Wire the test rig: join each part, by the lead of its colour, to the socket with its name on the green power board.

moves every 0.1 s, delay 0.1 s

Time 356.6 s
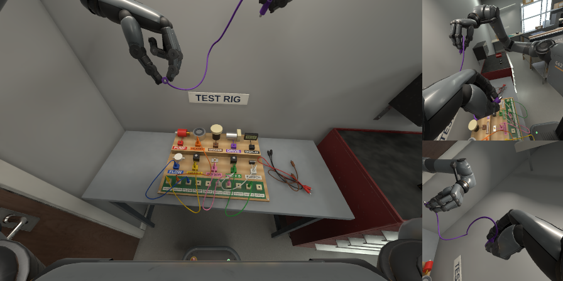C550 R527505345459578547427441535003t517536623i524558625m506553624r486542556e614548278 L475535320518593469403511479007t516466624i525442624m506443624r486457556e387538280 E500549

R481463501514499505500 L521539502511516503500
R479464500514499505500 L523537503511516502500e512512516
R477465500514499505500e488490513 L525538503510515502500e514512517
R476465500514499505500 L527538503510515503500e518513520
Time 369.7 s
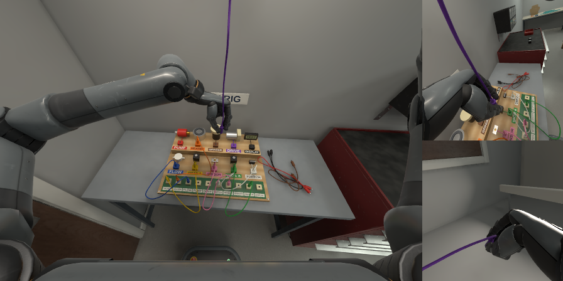C550 R505469346447542574438422500003t517536623i524557625m506553624r486542556e599538294 L508584336521594472420500440010t517470623i524444625m506442625r487460567e398552294 E500549

Lt500501500m500505500
Lt500495499i500503499m500502499
Lt501488496i500505497m500504497r500500497
Lt502482495i500506497m500505496
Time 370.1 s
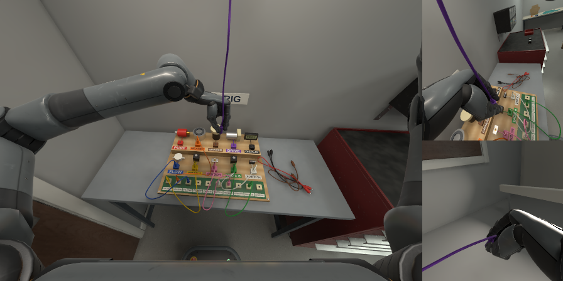C550 R505469346447542574438422500003t517536623i524557625m506553624r486542556e599538294 L508583336521594472420500440007t517470624i524447625m506446625r487460567e398552294 E500549

Rt502518494i499489496m500493497 Lt502482494i499507497m500507496r500500497
R503505500499500499500t503522491i499486495m500491495 L499501501t502480493i499510496m500510495r500500497
R506511500497500498500t503523491 L497503502r500500497
R511520500494500497500i499484494m500494497 L496504503501501499500t502480492i499512495m500512494r500500497
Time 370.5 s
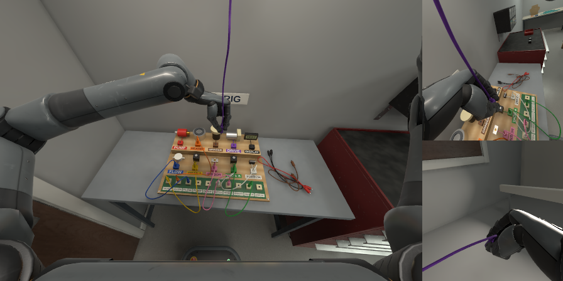C550 R506470346447542574438422500001t517536623i524558625m506550623r486542556e600538293 L508584336521594472420500441003t517465623i524447624m506445624r487460563e398552294 E500549

R515530499492500496500i499482493m500499500 L496504504r500500497
R519538500490500495500 L494505505
R522544500488500494500 L492507506r500499497
R523548500487500494500 L491508507501501499500
